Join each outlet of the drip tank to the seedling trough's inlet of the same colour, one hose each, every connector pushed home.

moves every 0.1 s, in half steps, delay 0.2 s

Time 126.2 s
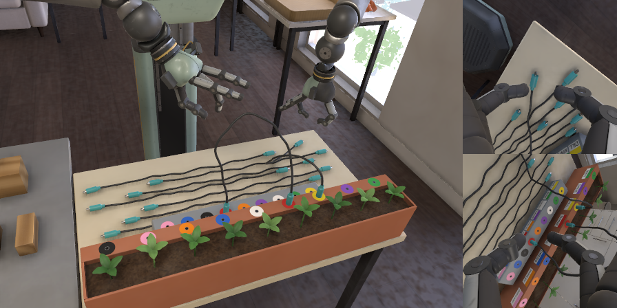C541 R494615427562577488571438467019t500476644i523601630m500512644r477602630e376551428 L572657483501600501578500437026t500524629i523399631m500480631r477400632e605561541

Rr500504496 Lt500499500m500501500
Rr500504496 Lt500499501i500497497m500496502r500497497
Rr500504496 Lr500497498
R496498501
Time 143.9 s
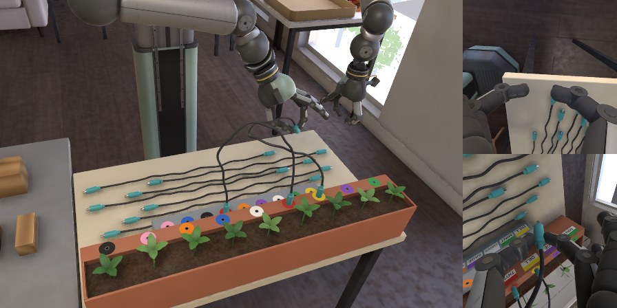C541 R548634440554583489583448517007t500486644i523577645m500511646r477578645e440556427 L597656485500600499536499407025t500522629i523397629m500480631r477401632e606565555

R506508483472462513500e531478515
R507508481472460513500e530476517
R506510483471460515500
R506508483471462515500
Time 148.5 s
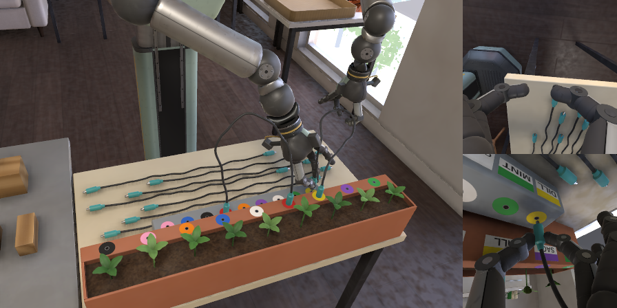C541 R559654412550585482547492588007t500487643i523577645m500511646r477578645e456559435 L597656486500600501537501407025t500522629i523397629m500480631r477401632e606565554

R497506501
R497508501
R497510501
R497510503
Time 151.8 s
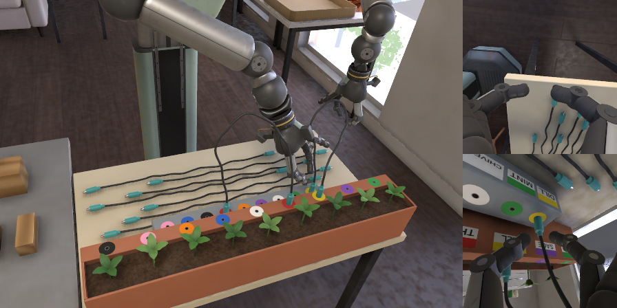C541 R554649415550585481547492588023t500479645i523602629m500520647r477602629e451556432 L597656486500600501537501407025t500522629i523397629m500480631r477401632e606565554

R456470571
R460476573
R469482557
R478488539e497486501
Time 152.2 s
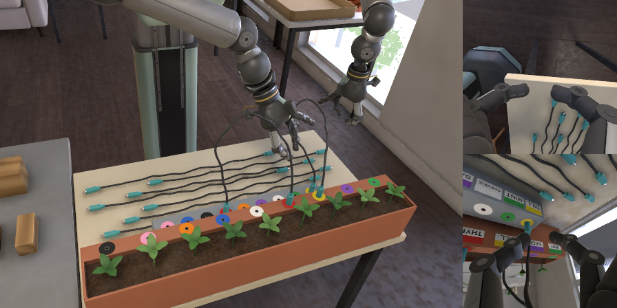C541 R545642428550585481547491588023t500479645i523602629m500519647r477603629e443548429 L597656486500600501537501407025t500522629i523397629m500480631r477401632e606565554

R490494518
R495496507
hold
hold
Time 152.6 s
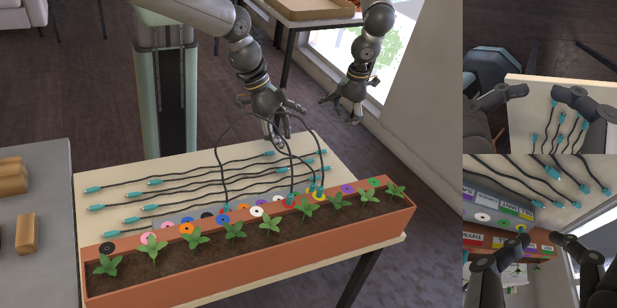C541 R541640435549585482547491588023t500479645i523602629m500519647r477603629e441545429 L597656486500600501537501407025t500522629i523397629m500480631r477401632e606565554

hold
hold
hold
R497500501
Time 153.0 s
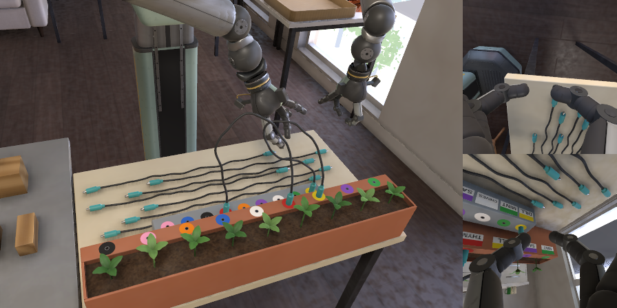C541 R541640435549585482547491588023t500479645i523602629m500519647r477603629e441545429 L597656486500600501537501407025t500522629i523397629m500480631r477401632e606565554

hold
hold
hold
R497496503 L496498501
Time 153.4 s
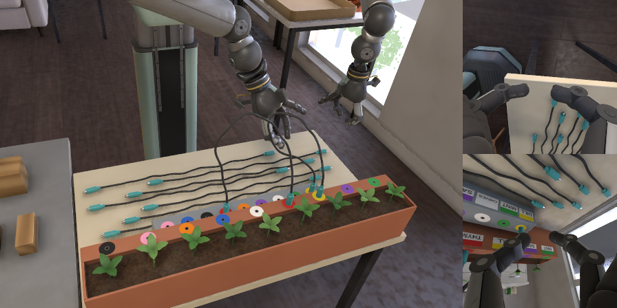C541 R541640435549585482547491588023t500479645i523602629m500519647r477603629e441545429 L597656486500600501537501407025t500522629i523397629m500480631r477401632e606565554

R493492514 L482498496
R486488529 L465500490
R476480551498498499500 L440500479e499498460
R467472565496496499500 L417500471e498490440
R455472556492492497500 L406500465e494482421
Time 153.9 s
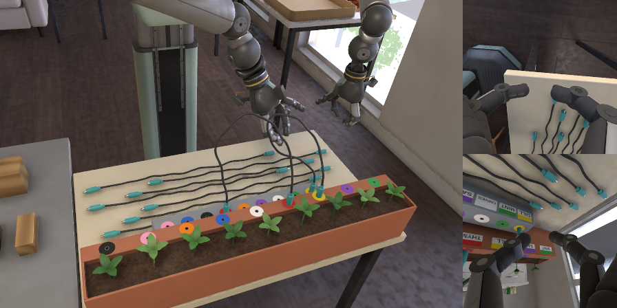C541 R539638439549585482547491588023t500479645i523602629m500519647r477603629e441543429 L592657484500600501537501407025t500522629i523397629m500480631r477401632e606566550

R444474540486484497500 L400502465e489476411
R434478513479474495500 L399502462e483472405
R425482491471466492500 L396502463e476468400
R421484478468464493500 L398502464e467482401
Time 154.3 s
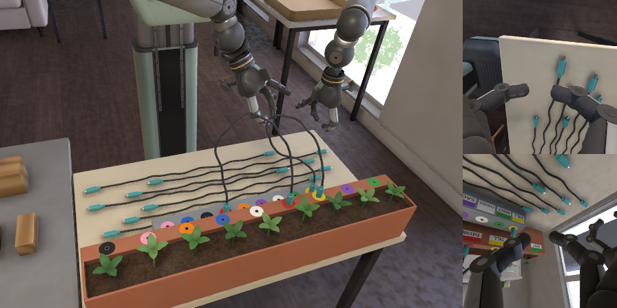C541 R529633450553582480539498592023t500479645i523602629m500519647r477603629e433537427 L572658476501600501537501407025t500522629i523397629m500480631r477401632e604560532

R421484477468464493500 L402504465e462502408
R423484477468464493500 L411514471
R421486477468464493500 L426524476
R423484477467462491500 L451540483
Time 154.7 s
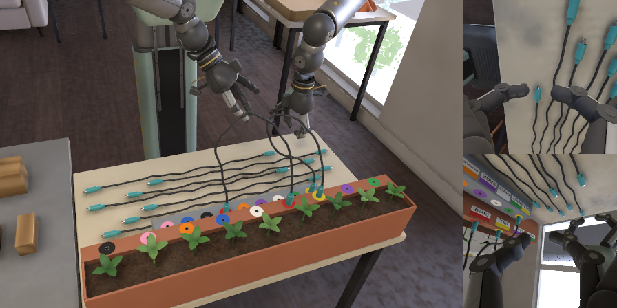C541 R515629445562575477516516597023t500479645i523602629m500519647r477603629e416536424 L553659468501600501537501407025t500522629i523397629m500480631r477401632e598558516

R421486478467462491500e330562531 L471554492
R421486477467462492500e332568551 L488548498
R423486477467462492500e346564569 L497532501
R424484475467462492500 L501516503
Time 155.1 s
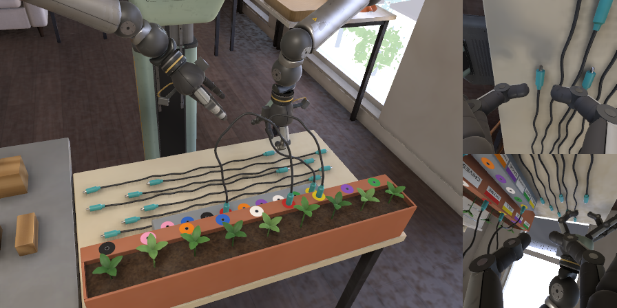C541 R498626440573565479492539592023t500479645i523602629m500519647r477603629e382545427 L541667464501600501537501407025t500522629i523397629m500480631r477401632e592564505

R426484476467462491500 L501506503
R425484473467462491500e401530588
R424486475467462492500
R424486475467462492500
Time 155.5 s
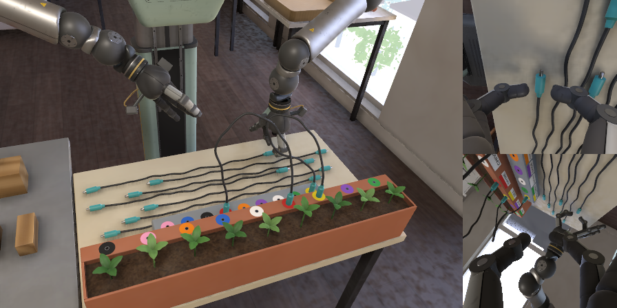C541 R482622434582555486472561574023t500479645i523602629m500519647r477603629e351555444 L541672463500600501537501407025t500522629i523397629m500480631r477401632e591567504

R426484474469462491500
R430486475471464492500
R438486478472466494500
R454488486479476495500
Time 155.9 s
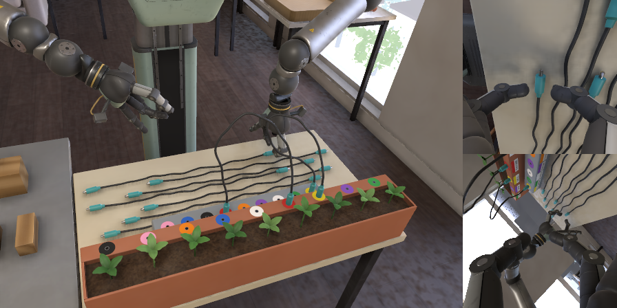C541 R465619428588547497460579547023t500479645i523602629m500519647r477603629e336559461 L541672463500600501537501407025t500522629i523397629m500480631r477401632e591567504

R469492491486484497500
R486496497494492500500
hold
hold
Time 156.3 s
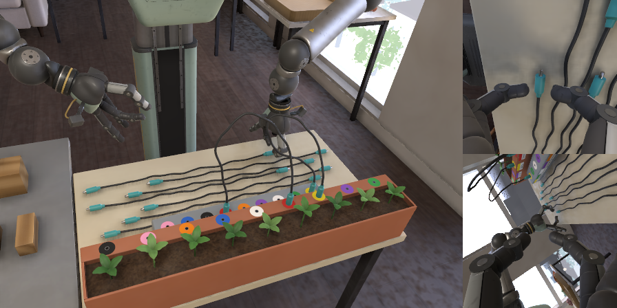C541 R454617424590544506456586525023t500479645i523602629m500519647r477603629e332560467 L541672463500600501537501407025t500522629i523397629m500480631r477401632e591567504

hold
hold
R503498503 L501498503
R505498504 L503498503
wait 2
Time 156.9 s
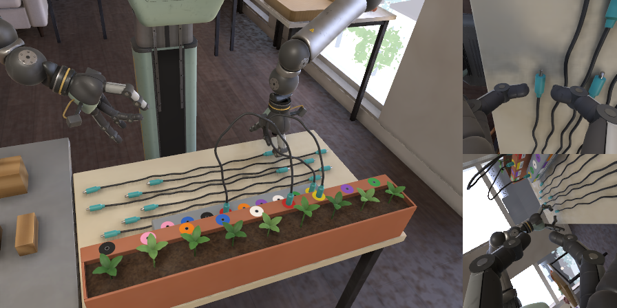C541 R454617424590544507456586524023t500479645i523602629m500519647r477603629e332560467 L541672463500600501537501407025t500522629i523397629m500480631r477401632e591567504

hold
L499502502
L499506504
L499510504
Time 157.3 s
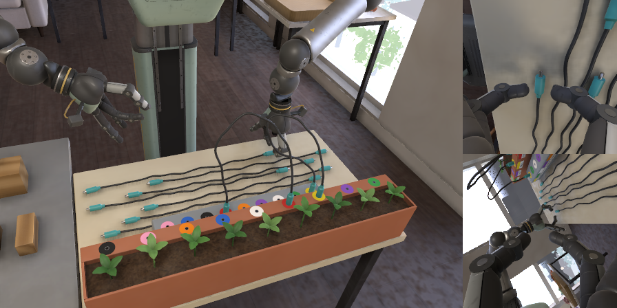C541 R454617424590544507456586524023t500479645i523602629m500519647r477603629e333560467 L541672464500600501537501407025t500522629i523397629m500480631r477401632e592567504

L499510504
L499510502
L499508502
L501508503
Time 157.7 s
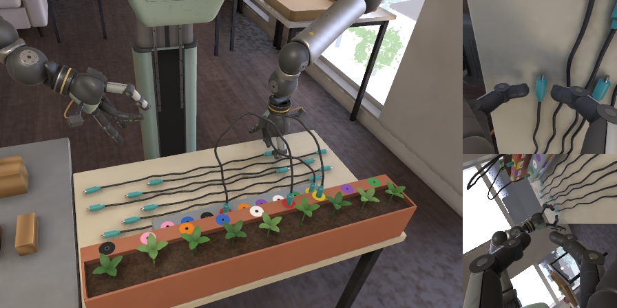C541 R454617424590544507456586524023t500479645i523602629m500519647r477603629e333560467 L541674464500600501537501407025t500522629i523397629m500480631r477401632e591568504

L501508503
L501510503
L499510502
L499508502
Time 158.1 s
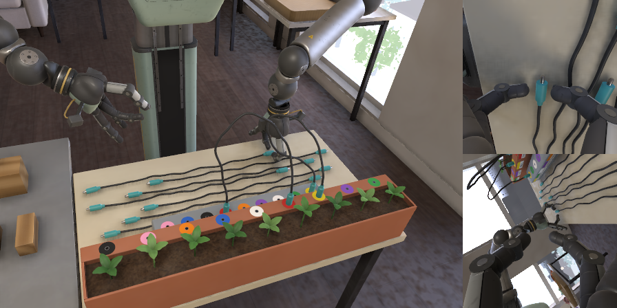C541 R454617424590544507456586524023t500479645i523602629m500519647r477603629e333560467 L541676464500600501537501407025t500522629i523397629m500480631r477401632e591570504

L499508502
L501498503
hold
hold
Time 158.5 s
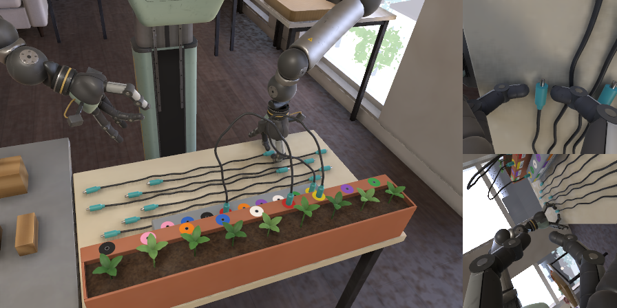C541 R454617424590544507456586524023t500479645i523602629m500519647r477603629e333560467 L541678464501600501537500407024t500522629i523397629m500480631r477401632e591571504

hold
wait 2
Lt500498500m500502500r500497497
Lt500495500m500505500
Lm500505500
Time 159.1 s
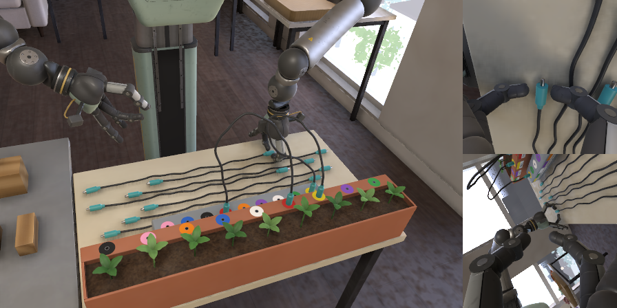C541 R454617424590544507456586524023t500479645i523602629m500519647r477603629e333560467 L541678464501600501537500407024t500522629i523397629m500480631r477401632e591571504

L499500502t500496500m500505500
Lt500497500m500505500
Lt500497500m500505500
Lt500497500m500505500r500496496
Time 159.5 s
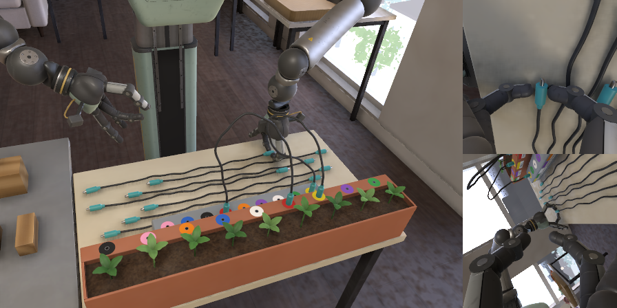C541 R454617424590544507456586524023t500479645i523602629m500519647r477603629e333560467 L541678464501600501537500407015t500518629i523397629m500485631r477402633e591571504

Lt500496500m500505500
Lt500498499i500501501m500504498
Lt500495497i500505504m500509495r500499499
L501502503t500492495i500506505m500513492r500502502
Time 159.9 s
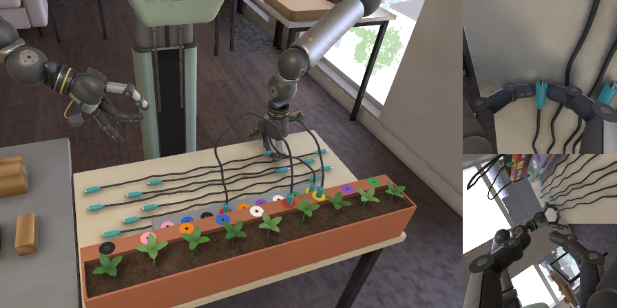C541 R454617424590544507456586524023t500479645i523602629m500519647r477603629e333560467 L541677464501600501537500407010t500516630i523398629m500489632r477402633e591571504

Li500506505m500513492r500505504
Li500506505r500505504
L501502503i500506505r500505504
Li500507505r500504503
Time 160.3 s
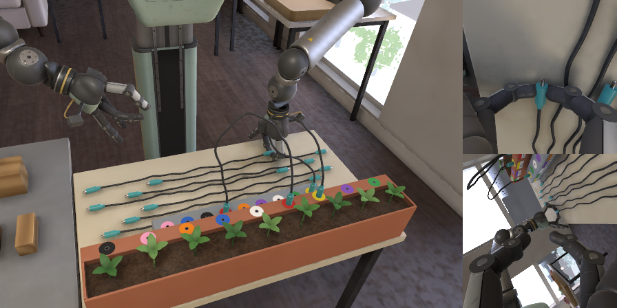C541 R454617424590544507456586524023t500479645i523602629m500519647r477603629e333560467 L541678464501600501537500407008t500515629i523403634m500490630r477405636e591571504

Li500507504r500503502
hold
Li500505503
Li500507504r500502501
hold
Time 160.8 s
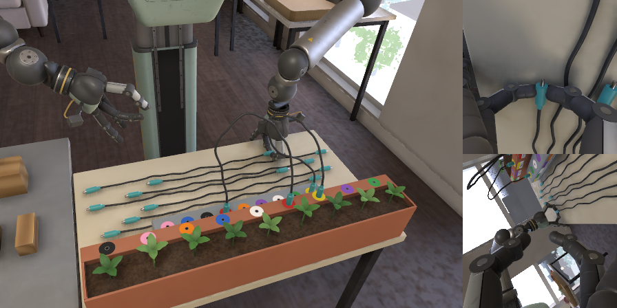C541 R454617424590544507456586524023t500479645i523602629m500519647r477603629e333560467 L541678464501600501537500407008t500515628i523413641m500490630r477411640e591571504

Lr500503501
R503498503t500498500m500502500 Lt500491495i500504502m500515491r500503501
R515498512 L502498501t500485491m500523484r500503502
R529498521 L502490501t500483489i500504502m500527480r500506503
R552500533 L504474501499504504500t500482489i500505502
R573500545 L507458505500510506500i500505502m500527480r500504502
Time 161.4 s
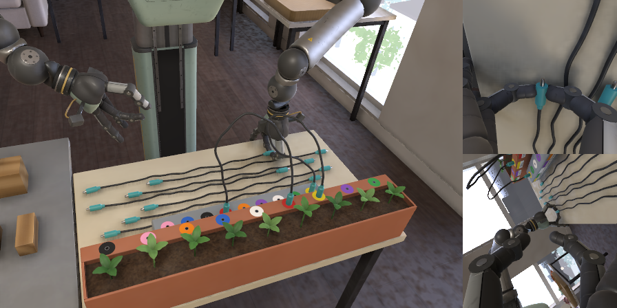C541 R455617425590544507456586524025t500478645i523602629m500521647r477603629e333560466 L541678464501600501537501407007t500515628i523415642m500490630r477414641e591571504

R586498556 L512446508500518511500i500505502r500504502
R589498559 L514438509501524515500r500504502
R591498560e560494426 L516440510502526518500
R591498560e571494419 L517446512502528520500
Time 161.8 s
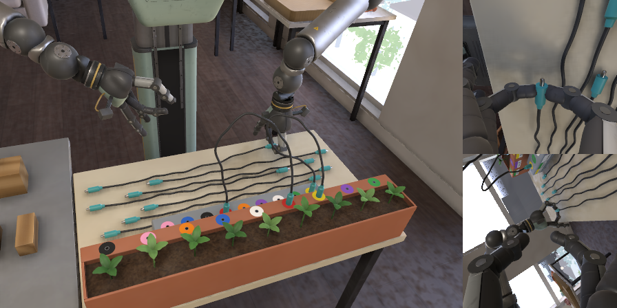C541 R472617435589544507456586524027t500477645i523602629m500521647r477603629e341559454 L542668465495600501527502404006t500514628i523421644m500490630r477419644e596564511

R590500557e582500423 L517454512502530520500
R590500557e592504424 L517458512502530520500
R591498560 L518458510502530520500
R589498559 L518460510503530520500
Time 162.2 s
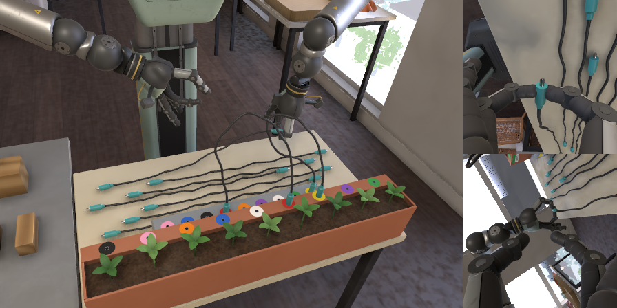C541 R489617446589544507455586524027t500477645i523602629m500521647r477603629e354558441 L545658467483598504508505400006t500514628i523422644m500490630r477422645e599560518

R588498557 L516460510502530518500
R589500555e620516453 L514458509502530520500
R585502553e621514462 L516458510502530520500e501478503
R584506551499500497500e619516474 L515458512502530520500e495470496
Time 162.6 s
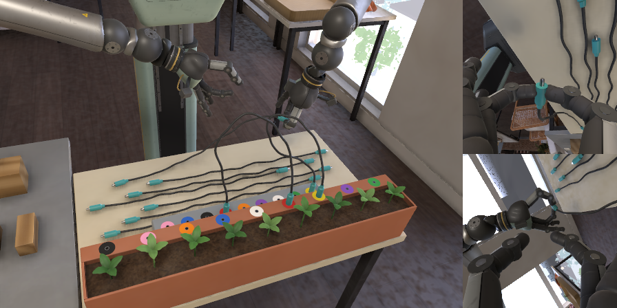C541 R509617459589544507455586524027t500477645i523602629m500521647r477603629e377561428 L549649469470595510484506401006t500514628i523422644m500490630r477422645e601557523

R577516540 L513460511502528518500e496466492
R567528526 L511466510503526516500e491468484
R557536514 L506474506502520511500e493472485
R548540508 L503482503502512507500e494480487
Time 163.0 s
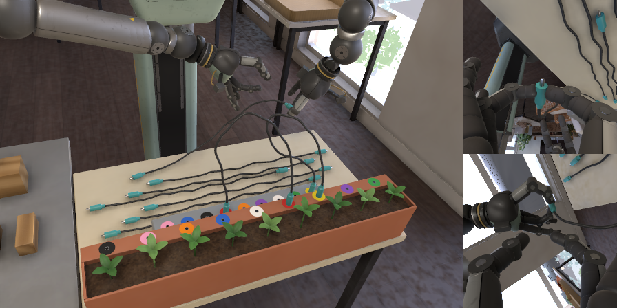C541 R528620469590544507456586524027t500477645i523602629m500521647r477603629e403565422 L552640471460590519462503407006t500514628i523422644m500490630r477422645e601551525

R535530504 L501490503501506504500e496488492
R520520503
R508510503
hold
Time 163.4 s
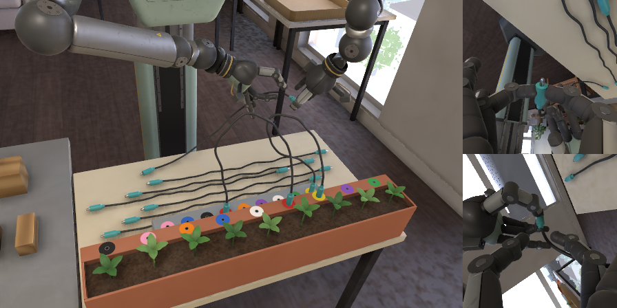C541 R539627471590544507456586524027t500477645i523602629m500521647r477603629e415572423 L554637472456587524453500412006t500514628i523422644m500490630r477422645e600546523

hold
hold
hold
hold
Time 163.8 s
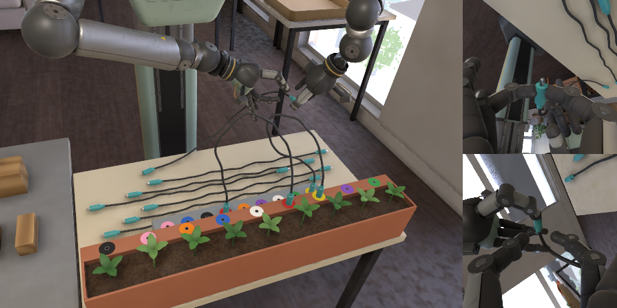C541 R541629471590544507456586524027t500477645i523602629m500521647r477603629e416573423 L554637472456587524453500412006t500514628i523422644m500490630r477422645e600546523

R494498498 L496498501
hold
hold
hold
hold
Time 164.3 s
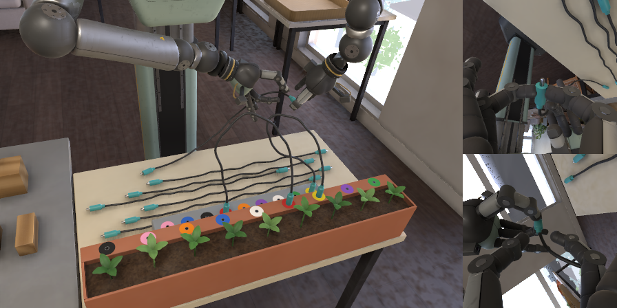C541 R540629471590544507456587524027t500477645i523602629m500521647r477603629e416573423 L553637472456587524453500412006t500514628i523422644m500490630r477422645e600546523

R511504504
R524510504
R530514504
R530514504501498498500
R524510504
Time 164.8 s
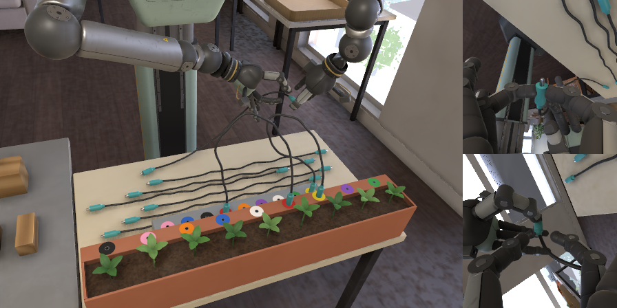C541 R543630471590544507456587524027t500477645i523602629m500521647r477603629e419574423 L553637472456587524453500412006t500514628i523422644m500490630r477422645e600546523

R514506503
R506502502
hold
hold
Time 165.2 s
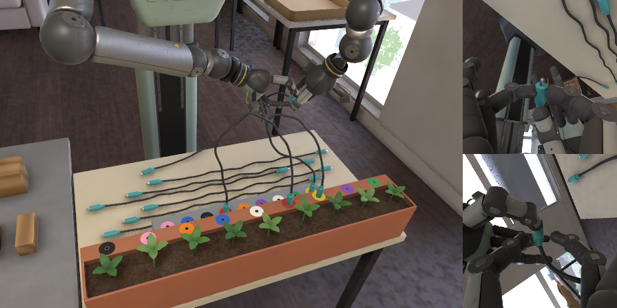C541 R549633472590543508456587524027t500477645i523602629m500521647r477603629e424577425 L553637472456587524453500412006t500514628i523422644m500490630r477422645e600546523

hold
Rt500502500m500497500
Rt500505500m500494500
R498500499
Rt500504500m500494500
R497498501t500505500m500494500
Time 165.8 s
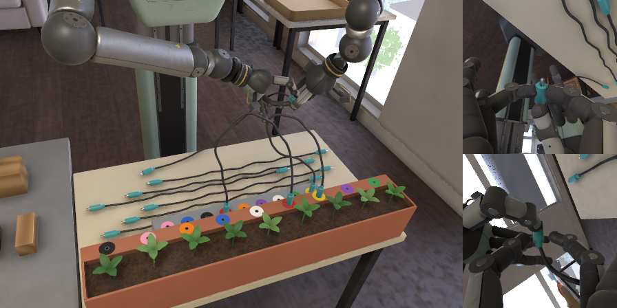C541 R549633472590543508456587524021t500479645i523602629m500518647r477603629e424577425 L553637472456587524453500412006t500514628i523422644m500490630r477422645e600546523

Rm500494500
Rt500504500m500494499
Rt500501500m500498499
Rt500507497i500498502m500488495r500498502
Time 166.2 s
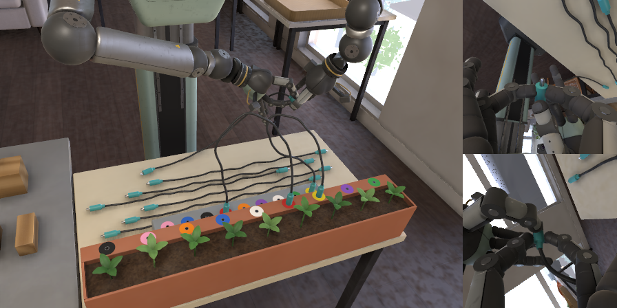C541 R549633472590543508456587524011t500483645i523602629m500512647r477603629e424577425 L553637472456587524453500412006t500514628i523422644m500490630r477422645e600546523

Rt500513495i500496504m500480491r500495504
Rt500517493i500494505m500475487r500494505
Rt500516493i500494505r500494505
Ri500494505r500494505
Ri500494505r500494505
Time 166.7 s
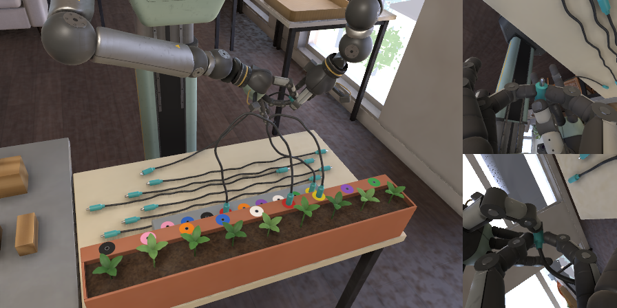C541 R549633472590543508456587524008t500485645i523598633m500511646r477598633e424577425 L553637472456587524453500412006t500514628i523422644m500490630r477422645e600546523

Ri500493505r500493505
Ri500493505r500493504
Rt500519491i500497502m500470483r500493504 Lt500488492m500520486
Rt500527485i500497502m500460472r500493504 Lt500496498m500507497
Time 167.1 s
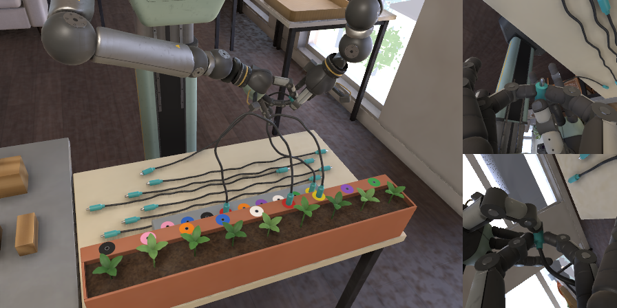C541 R549633472590543508456587524008t500485645i523593637m500511646r477592637e424577425 L553637472456587524453500412006t500514628i523422644m500490630r477422645e600546523

Rt500529484m500458470r500493504 Lt500501500m500501500
Rr500493504 Lm500500499
Rt500528484i500498501 Lt500501499m500500499
Lm500500499
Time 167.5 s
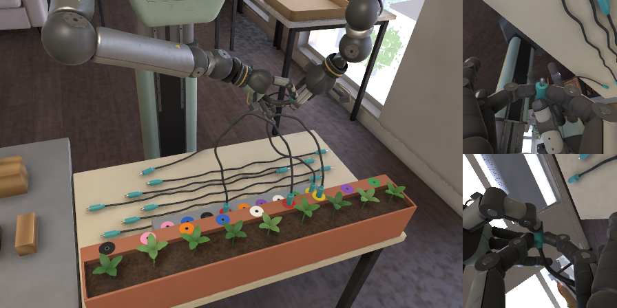C541 R549633472590543508456587524007t500486644i523588641m500510646r477583643e424577425 L553636472456587524453500412009t500516629i523422644m500489631r477422645e600546523

Lt500503500m500498500
Ri500498501r500498500 Lt500507500i500491496m500492499r500491495
Lt500509500i500484491m500490499r500486492
Ri500497501m500458469r500499500 Lt500505501i500484490m500493500r500481488
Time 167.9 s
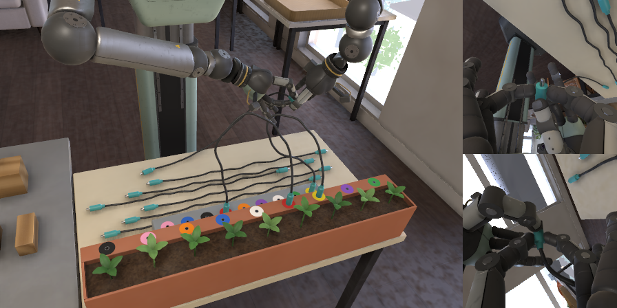C541 R549633472590543508456587524007t500486644i523586642m500510646r477579645e424577425 L553636472456587524453500412012t500517628i523422644m500488631r477422645e600546523

Lt500501500i500487491r500485490
Ri500497501 Lt500498500i500490493m500500501r500489492
Ri500496502 Lt500498500i500493495r500493495
Li500495496m500501500
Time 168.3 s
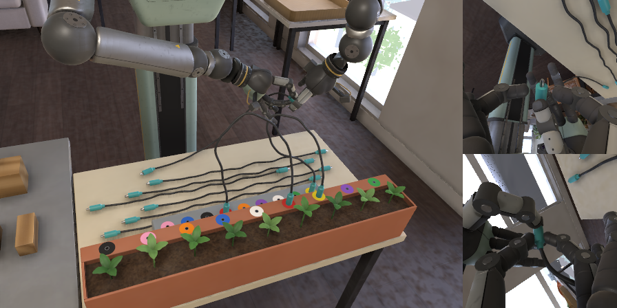C541 R549633472590543508456587524007t500486644i523583643m500510646r477578645e424577425 L553637472456587524453500412026t500524629i523406635m500479630r477405635e600546523

Ri500496502 Lr500498498
hold
L500496500r500498498
L508492496r500497497
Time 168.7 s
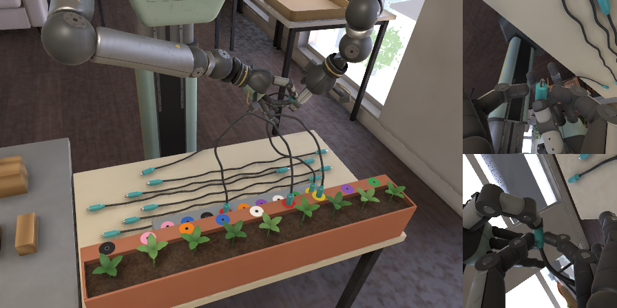C541 R549633472590543508456587524007t500486644i523578645m500510646r477578645e424577425 L553637472456587524453500412024t500522629i523398630m500480631r477400631e600546523

L518488491
R495496502 L534482493e494478494
R490494503500502500500 L550478496e494470498
R484490497504506501500 L570472506e496472505
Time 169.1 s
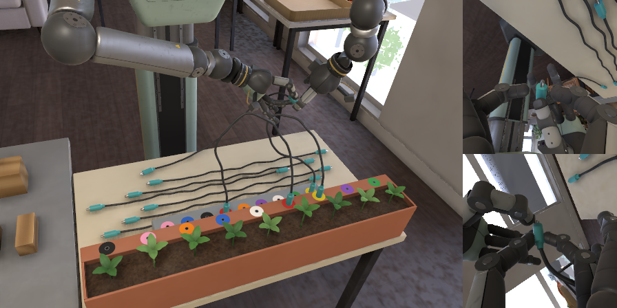C541 R549633472590543508456587524007t500486644i523578645m500510646r477578645e424577425 L558634471456587524453500412024t500522629i523398630m500480631r477400631e600544522

R477486488509512503500 L578470515501498498500e498472512
R469478472518522509500 L570470512501490498500e498470516
R464474458525530513500 L557474507501480498500e503482522
R461472448530534513500 L537480503501466498500e511504534
